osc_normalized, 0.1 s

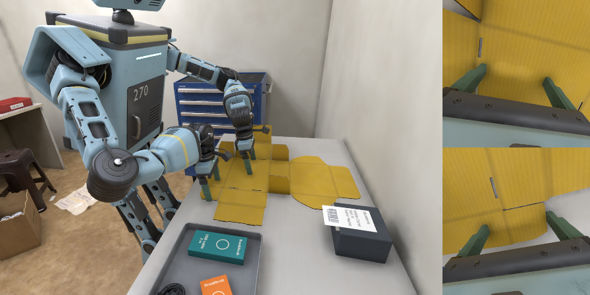R 369 -131 15, 14 3 -99, 2 -100 -3, 110. L 481 52 16, 21 0 -98, 1 -100 0, 110. Base. Camera 596 -809 518, -24 87 -44, 97 25 -5

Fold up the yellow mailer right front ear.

[0.001, 0.002, 0.006, 0.000, 0.000, 0.000, -1.00, 0.000, 0.000, 0.000, 0.000, 0.000, 0.000, -1.00, 0.000, 0.000, 0.000]
